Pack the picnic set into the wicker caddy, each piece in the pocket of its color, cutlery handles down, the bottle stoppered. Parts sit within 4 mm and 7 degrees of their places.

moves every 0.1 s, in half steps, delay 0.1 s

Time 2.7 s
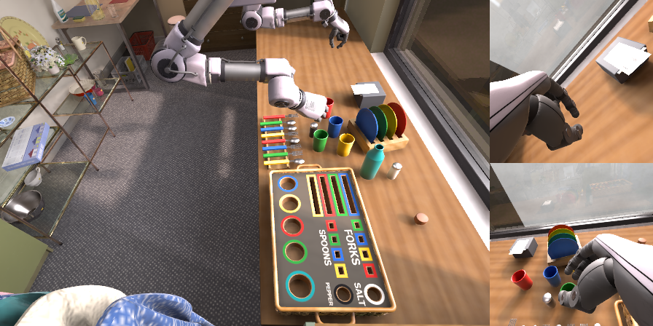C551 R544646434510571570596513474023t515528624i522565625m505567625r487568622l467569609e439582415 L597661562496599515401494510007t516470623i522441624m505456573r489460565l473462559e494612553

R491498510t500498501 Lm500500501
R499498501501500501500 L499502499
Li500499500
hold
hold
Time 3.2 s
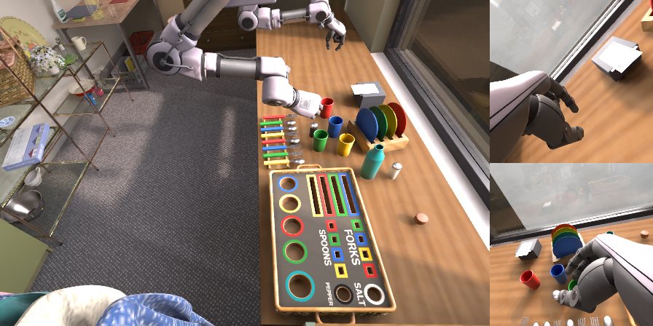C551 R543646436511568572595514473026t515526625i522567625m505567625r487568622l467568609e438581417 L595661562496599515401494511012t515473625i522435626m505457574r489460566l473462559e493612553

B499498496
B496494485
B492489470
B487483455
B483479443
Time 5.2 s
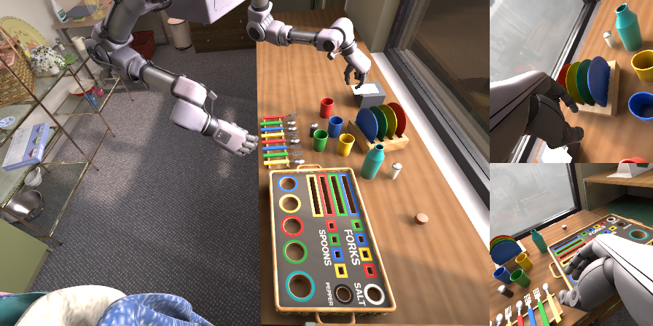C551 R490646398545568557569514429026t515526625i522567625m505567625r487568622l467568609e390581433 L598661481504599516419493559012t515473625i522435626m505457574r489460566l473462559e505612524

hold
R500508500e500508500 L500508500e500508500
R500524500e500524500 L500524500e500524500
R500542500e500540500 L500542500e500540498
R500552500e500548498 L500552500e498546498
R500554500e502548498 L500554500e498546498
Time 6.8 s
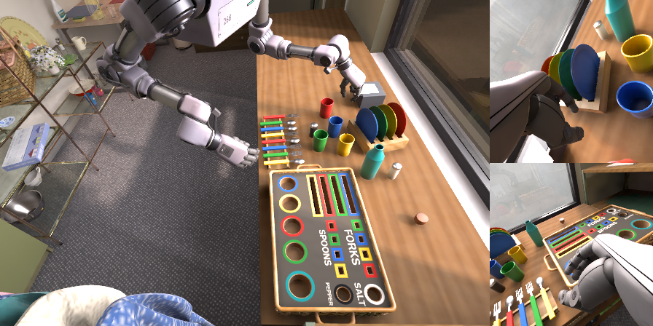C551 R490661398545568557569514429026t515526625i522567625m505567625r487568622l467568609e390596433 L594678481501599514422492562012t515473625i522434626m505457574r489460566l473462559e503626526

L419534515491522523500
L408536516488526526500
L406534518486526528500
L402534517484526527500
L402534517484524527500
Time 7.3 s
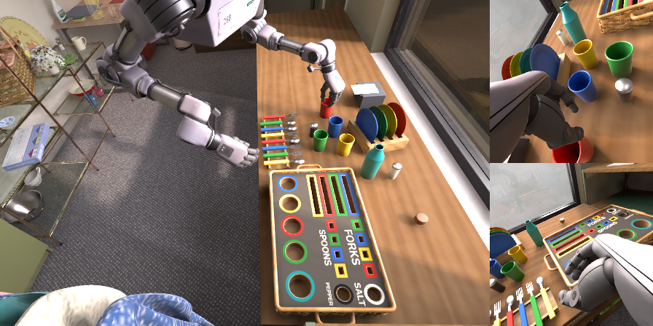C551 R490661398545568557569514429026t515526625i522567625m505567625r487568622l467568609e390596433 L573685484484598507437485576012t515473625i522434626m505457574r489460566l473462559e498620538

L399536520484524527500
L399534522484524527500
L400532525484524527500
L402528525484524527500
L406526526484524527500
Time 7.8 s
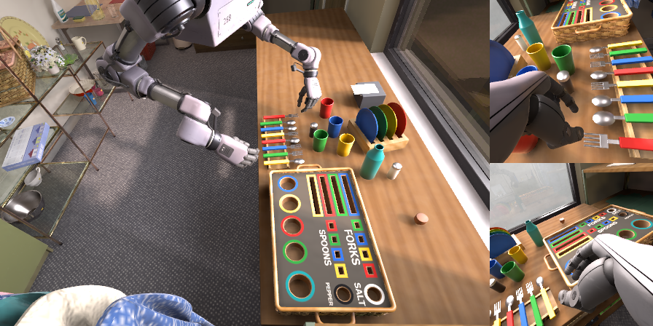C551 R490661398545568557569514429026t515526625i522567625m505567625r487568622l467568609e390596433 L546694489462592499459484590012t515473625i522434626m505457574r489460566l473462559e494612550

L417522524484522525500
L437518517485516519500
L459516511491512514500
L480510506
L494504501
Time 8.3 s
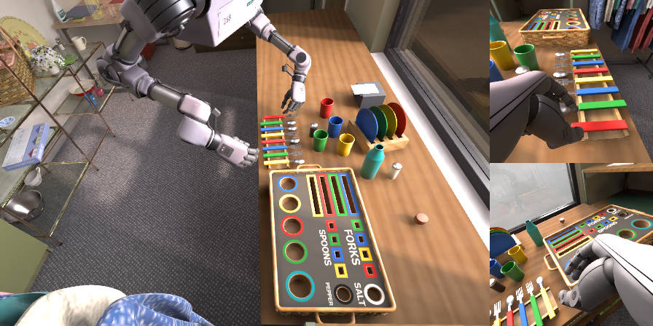C551 R490661398545568557569514429026t515526625i522567625m505567625r487568622l467568609e390596433 L529699494446584496476489597012t515473625i522434626m505457574r489460566l473462559e494609552

hold
hold
L500514500498500500500t500499500
L498526500
L498530500
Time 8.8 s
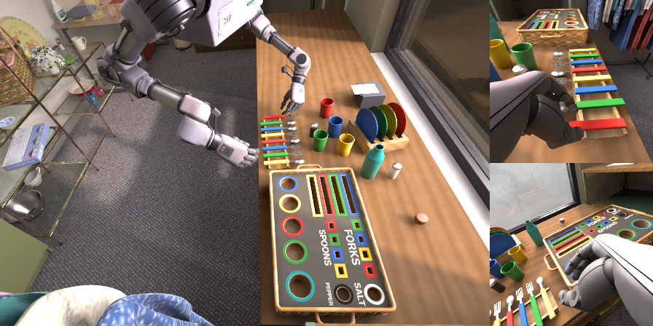C551 R490661398545568557569514429026t515526625i522567625m505567625r487568622l467568609e390596433 L528701494446584495476490597012t515472625i522434626m505457574r489460566l473462559e493611551

L498526500
L500524500
L500520500
hold
L500504500
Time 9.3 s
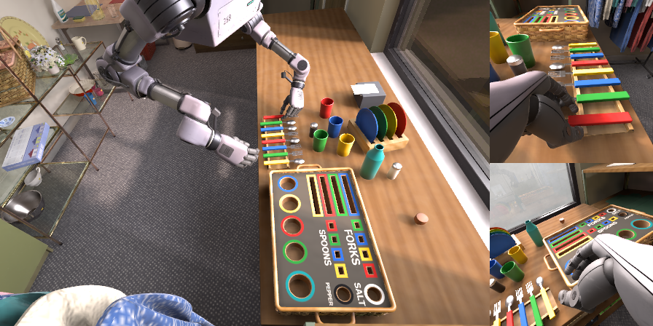C551 R490661398545568557569514429026t515526625i522567625m505567625r487568622l467568609e390596433 L528707494446584495476490597011t515472625i522434626m505457574r489460566l473462559e494614547

L500500500
hold
hold
hold
Lt500495500i500503500
Lt500494500i499505500
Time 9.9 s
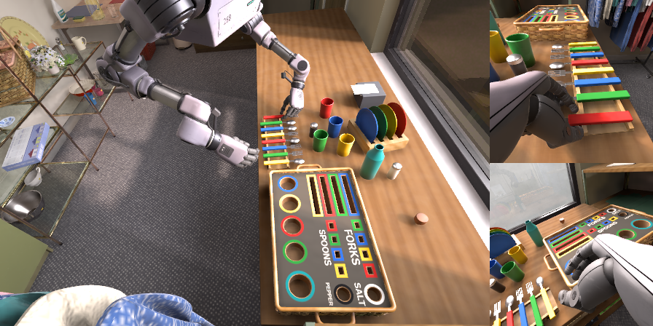C551 R490661398545568557569514429026t515526625i522567625m505567625r487568622l467568609e390596433 L528707494447584495476490597011t515472625i522435626m505457574r489460566l473462559e494614547

Lt500494500
Lt500494500i499505500
Lt501495498i500505498
Lt502486495i499514495m500500498r500500498l500500498
Lt503477491i498522490m500500497r500500497
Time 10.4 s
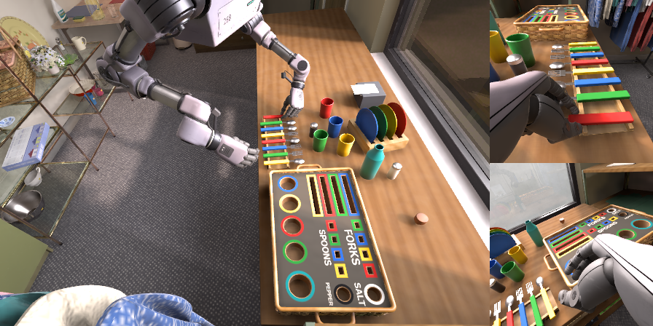C551 R490661398545568557569514429026t515526625i522567625m505567625r487568622l467568609e390596433 L528707494447584495476490597003t515466625i522439626m505456574r489460566l473462559e494614547

Lt503475490i498524489m500500497r500500497l500500497
L500492500i498524489m500500497r500500497
L500478500t506476490m500500497r500500497l500500498
L493460494t508476490i498524489m500500497r500500497l500500498
L481442485m500500497r500500497l500500498
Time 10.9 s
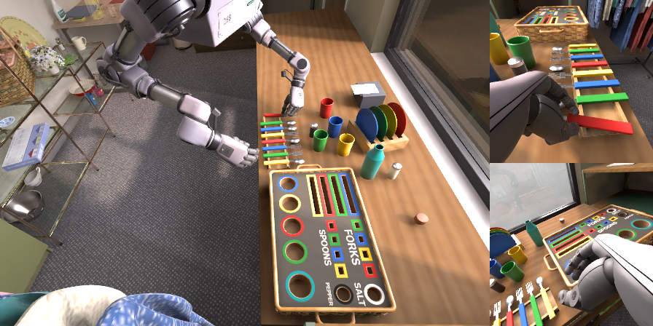C551 R490661398545568557569514429026t515526625i522567625m505567625r487568622l467568609e390596433 L528704494447584496476490597001t511464624i522440625m505456569r489460561l473462556e493613548

L465434474
L451430464m500500497r500499497l500499498
L451440464
L459454472t509477491m500500497l500499498
L477474485m500499498r500499499
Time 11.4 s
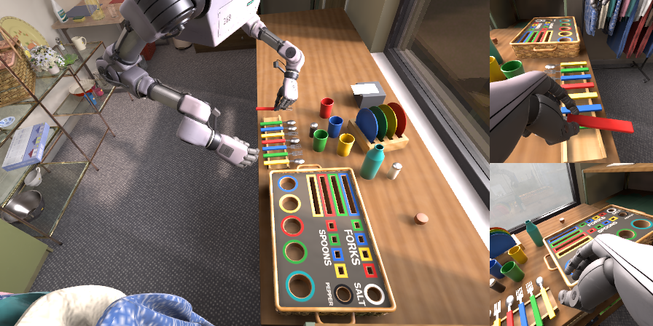C551 R490661398545568557569514429026t515526625i522567625m505567625r487568622l467568609e390596433 L517687486447585496476490597001t512464624i522440625m505456564r488459557l473461552e481605552

L491488494
Lt508476490m500499499r500498499l500499499
hold
hold
R500496500 L500496500
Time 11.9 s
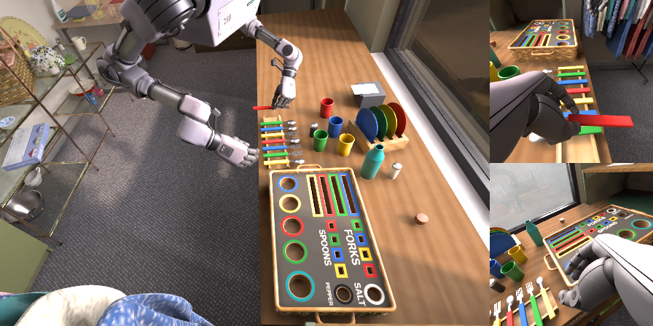C551 R490661398545568557569514429026t515526625i522567625m505567625r487568622l467568609e390596433 L516685485447584495476490597002t514465624i522440625m505455563r488457555l472460551e479605552

R500482500e500482500 L500482500e500484500
R500464500e500464500 L500466500e500466500
R500454500e500454500 L500454500e500454500
R500448500e498452502 L500448500e501452504
R500450500e498454502 L500448500e501452504
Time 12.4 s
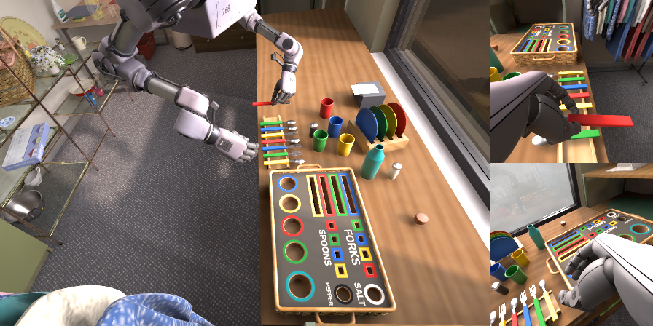C551 R490652398545568557569514429026t515526625i522567625m505567625r487568622l467568609e390588433 L516676485447584495476490597002t514465624i522440625m505455563r488457555l472460551e480596552

R500458500e500458500 L500458500e500458500
R500476500e502468498 L500476500e498470491
hold
hold
hold
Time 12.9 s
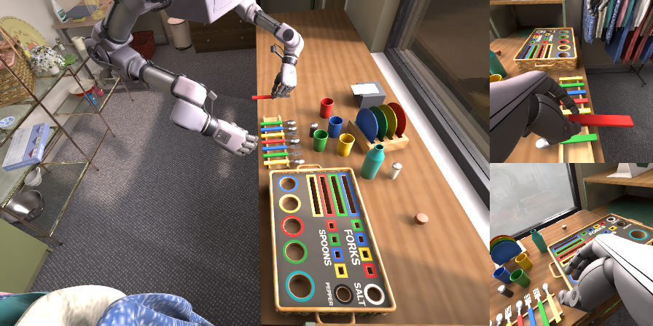C551 R490646398545568557569514429026t515526625i522567625m505567625r487568622l467568609e390581433 L516671485447584495476490597002t514465624i522440625m505455563r488457555l472460551e479590551

hold
L500500500
B501498497
B504490488
B509478475
B513466462
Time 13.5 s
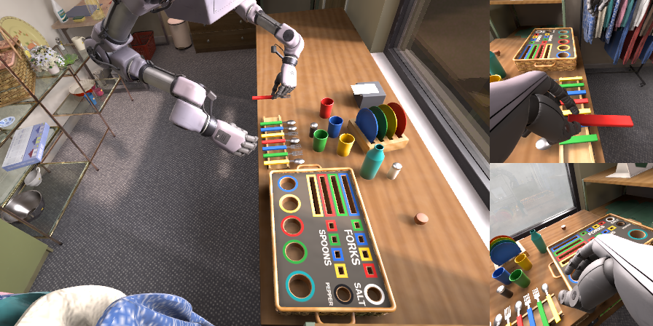C551 R489646395546568556568514428026t515526625i522567625m505567625r487568622l467568609e389581432 L516670482446584497478490597002t514465624i522440625m505455563r488457555l472460551e482590547

B516455450
B519446440
B521440433
B521438430
B521436429
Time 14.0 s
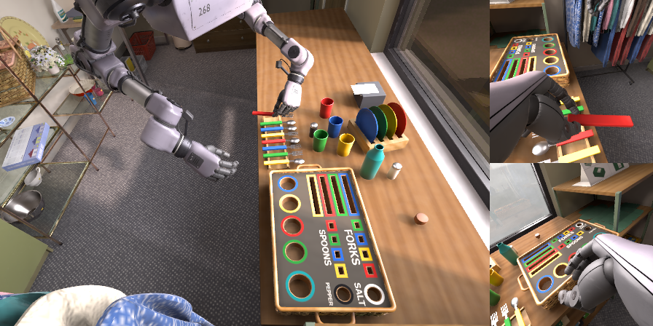C551 R470646366557568546552514416026t515526625i522567625m505567625r487568622l467568609e378581422 L514670445447584507498490599002t514465624i522440625m505455563r488457555l472460551e494590515

B521436429
B520441434
B518447440
B516455448
B512466461
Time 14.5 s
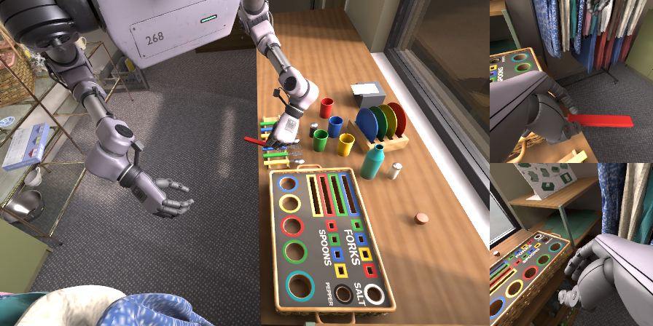C551 R440646338566568531530514406026t515526625i522567625m505567625r487568622l467568609e365581414 L502670404450584520522490597002t514465624i522440625m505455563r488457555l472460551e499590478

B509476472
Lt508476490i498525488 B504488487
hold
hold
hold
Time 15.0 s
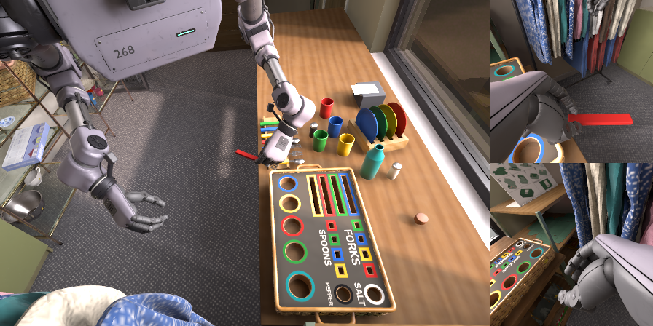C551 R431646332568568527524514404026t515526625i522567625m505567625r487568622l467568609e362581413 L497670394452584523528490595002t516465624i522440625m505455563r488457555l472460551e499590470

hold
hold
L512500492498496494500
L526500481498492486500
L538502469495488477500
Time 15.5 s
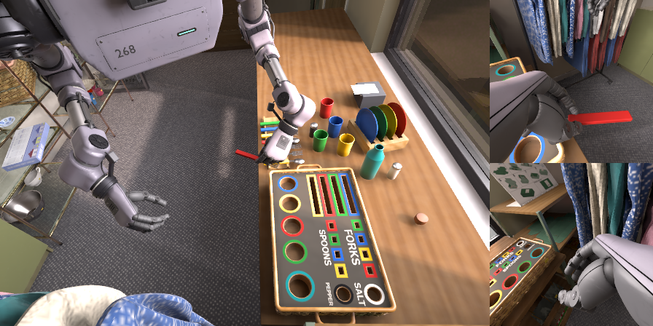C551 R431646332568568527524514404026t515526625i522567625m505567625r487568622l467568609e362581413 L499671393453586522526490596002t516465624i522440625m505455563r488457555l472460551e499590470

L548504460493486471500
L553504454492484467500
L556502451489484466500
L554502453489482466500
L557502455491482465500t504476490
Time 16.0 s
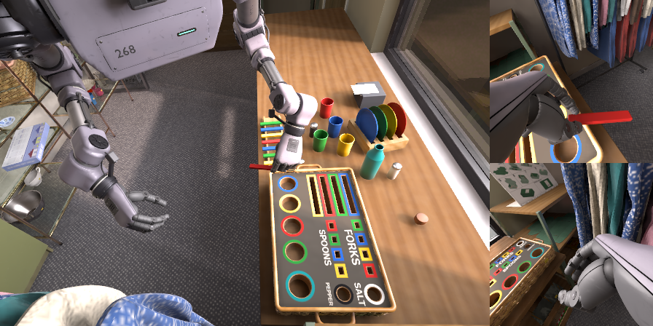C551 R431646332568568527524514404026t515526625i522567625m505567625r487568622l467568609e362581413 L513672382475596510511492599002t516465624i522440625m505455563r488457555l472460551e492594466

L556502453491482465500
L554500451491482465500
L556500453491482465500
L554498453489482466500
L556496453489482464500
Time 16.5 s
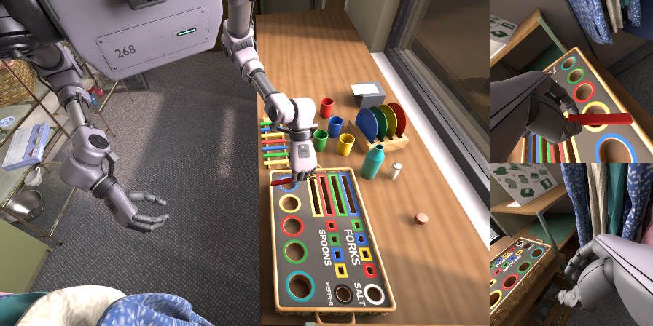C551 R431646332568568527524514404026t515526625i522567625m505567625r487568622l467568609e362581413 L528672369504600501493500600002t515465624i522440625m505455563r488457555l472460551e482601455

L554496453491480465500
L555494449491482465500
L555492443491484465500
L557490436492486463500
L555488430492488463500
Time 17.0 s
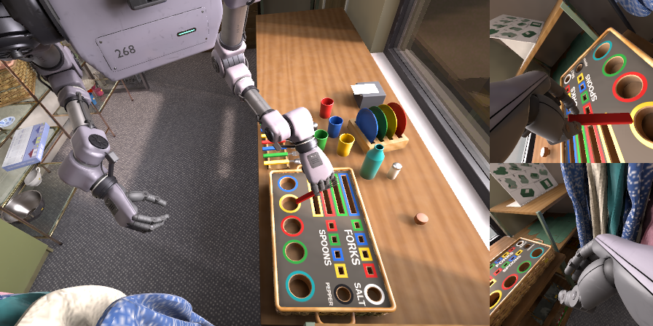C551 R431646332568568527524514404026t515526625i522567625m505567625r487568622l467568609e362581413 L542671358531595495480511597002t515465624i522440625m505455563r488457555l472460551e476606444

L550488425493492464500
L543488423494496468500
L536490421495498472500
L532492423498500475500
L528494424499504477500
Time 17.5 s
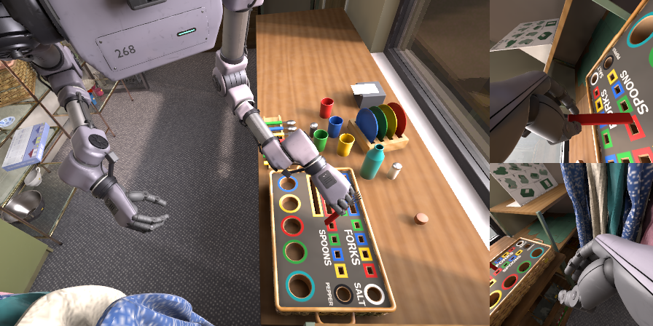C551 R431646332568568527524514404026t515526625i522567625m505567625r487568622l467568609e362581413 L557667337559581494479523595002t515465624i522440625m505455563r488457555l472460551e480613424

L528494428501504477500
L526496431502504479500
L524498436502502479500
L524500438502502479500
L526502442501502477500
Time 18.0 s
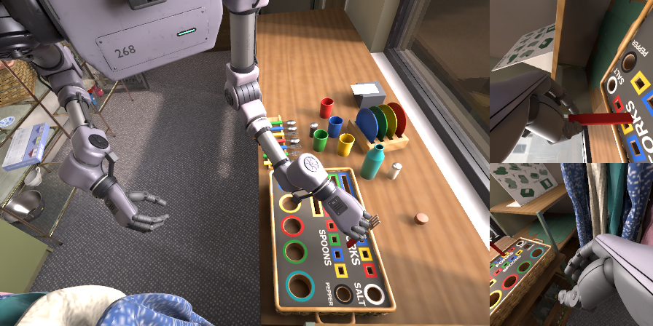C551 R431646332568568527524514404026t515526625i522567625m505567625r487568622l467568609e362581413 L564666318574567493486525596002t515465624i522440625m505455563r488457555l472460551e490617412

L525504446499502477500
L523506453498504480500
L515510468498502486500
L509512482498502492500
L504508492
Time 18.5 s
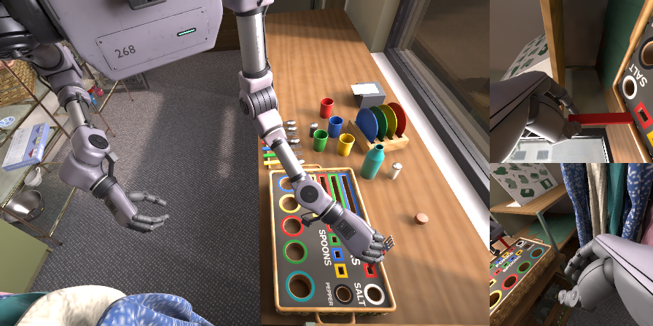C551 R431646332568568527524514404026t515526625i522567625m505567625r487568622l467568609e362581413 L569667307584554492491527596002t515465624i522440625m505455563r488457555l472460551e500617403

L501502497
hold
hold
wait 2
L501500502
hold
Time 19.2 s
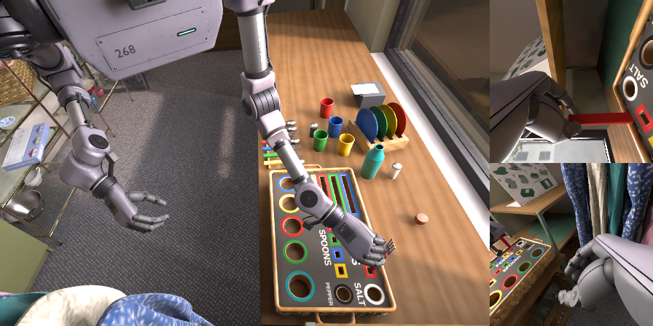C551 R431646332568568527524514404026t515526625i522567625m505567625r487568622l467568609e362581413 L570668306584553491492528596002t515465624i522440625m505455563r488457555l472460551e501617403

hold
hold
L503510497502500499500
L505518494504500499500
L503522495504500499500
L501522496
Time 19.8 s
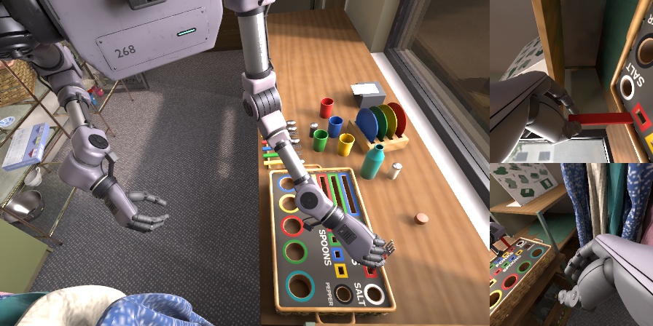C551 R431646332568568527524514404026t515526625i522567625m505567625r487568622l467568609e362581413 L570670306584553492492526596002t515465624i522440625m505455563r488457555l472460551e502617401

L499522498
L500518500
hold
hold
L500500500
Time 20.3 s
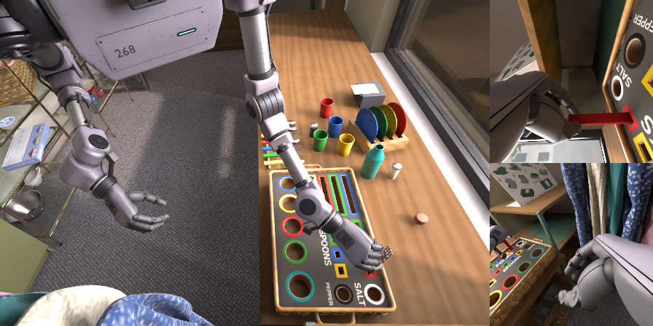C551 R431646332568568527524514404026t515526625i522567625m505567625r487568622l467568609e362581413 L570674306584553492492526596002t515465624i522440625m505455563r488457555l472460551e503616400

hold
L500504500
L500520500
L500536500
L500544500
L500544500
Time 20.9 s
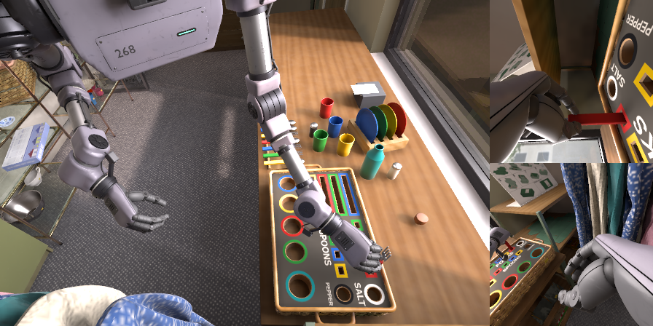C551 R431646332568568527524514404026t515526625i522567625m505567625r487568622l467568609e362581413 L570678305584553492492526596002t515465624i522440625m505455563r488457555l472460551e505616398

L500536500
L500526500
L500514500
Lt505482494i499520492
Lt501494498i499507498
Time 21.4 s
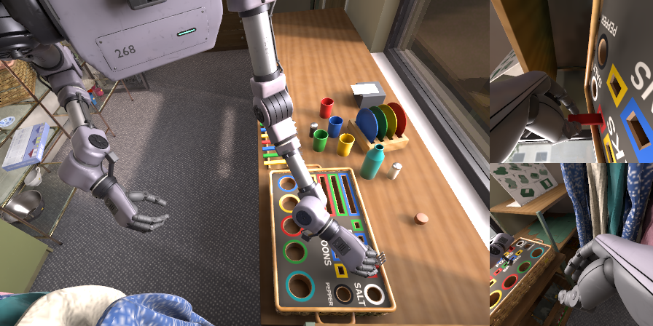C551 R431646332568568527524514404026t515526625i522567625m505567625r487568622l467568609e362581413 L570686305584553492492526596002t515465624i522440625m505455563r488457555l472460551e509615393

L500500500t500501500i500499500
hold
Li500499500
Lt500500499
Lt500503500i500498500
